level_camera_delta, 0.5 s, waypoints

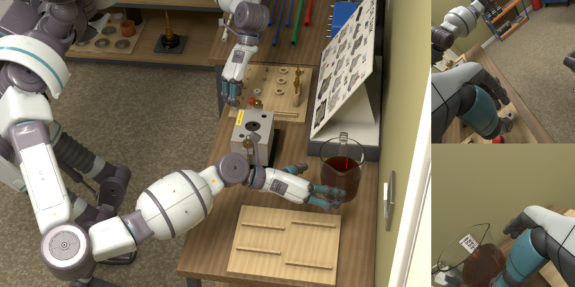R 180 1296 1170, 70 49 52, 60 0 -80, 116, tips 22 -11 153, 30 126 155, 6 126 154. L -36 1326 1576, 0 100 0, 36 0 93, 26, tips 21 -34 153, 33 -81 155, 9 -81 154. Base. Camera 2238, -5 70 72, 100 7 0

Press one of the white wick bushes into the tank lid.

R500500500500499500501t500500500i500501500m500500500 L498530498500500500499t500500500i500500500m500500500 B500500500
